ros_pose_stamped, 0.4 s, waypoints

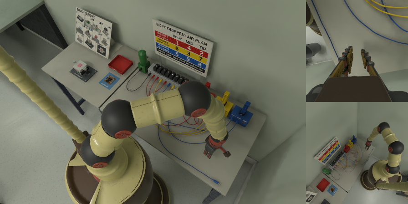R 513 -183 928, 0 1 -100, 99 12 0, 27. Base. Camera 109 -364 2135, 24 47 -85, 81 -57 -9
pose: {position: {x: 0.5132, y: -0.1827, z: 0.9275}, orientation: {x: -0.663, y: -0.749, z: -0.005, w: 0.005}}
gripper: {position: 0.0272}
base: {forward: 0.0000, left: 0.0000, turn_left: 0.000}

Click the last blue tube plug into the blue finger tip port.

pose: {position: {x: 0.4654, y: -0.3420, z: 0.9054}, orientation: {x: -0.470, y: -0.883, z: -0.002, w: 0.001}}
